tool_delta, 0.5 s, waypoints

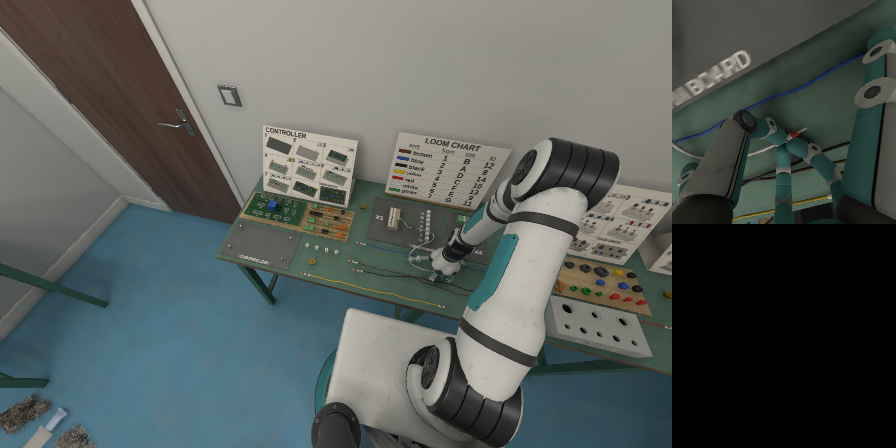R 394 910 373, 0 100 0, -8 0 -100, 5, tips 0 -10 133, 113 -36 129, 7 9 134, -7 8 134, -113 -36 129. Base. Camera 1761, 0 83 55, 100 0 0

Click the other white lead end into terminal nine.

R500499488500500499496t500504497i491502508m497497497r503497497l509503507 B500500500
